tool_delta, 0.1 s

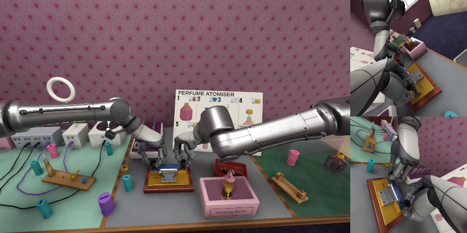R 34 410 453, 0 100 -1, -61 1 79, 17, tips 16 34 134, 26 68 135, 6 66 135, -11 47 60. L -83 410 449, -1 100 1, -100 -1 4, 17, tips 16 -33 134, 26 -66 135, 7 -67 135, -11 -47 60. Base. Camera 1300, 0 44 90, 100 0 0

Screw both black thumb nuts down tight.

R500502500499500555485t501513496i499493498m500495498r500500500 L500498499501500555485t500486496i499506498m500508497r500501500 B500500500
